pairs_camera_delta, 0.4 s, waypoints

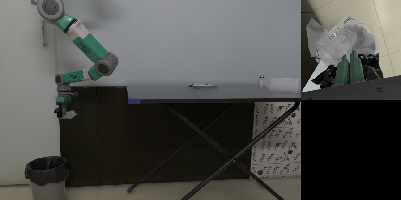R -524 98 1451, -1 99 13, -7 13 -99, 2. Base. Camera 874, 1 -99 -13

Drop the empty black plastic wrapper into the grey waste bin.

position x=-97 y=+110 z=+29 rotation rx=+0.4 ry=-10.6 rz=-1.6 grip=-1
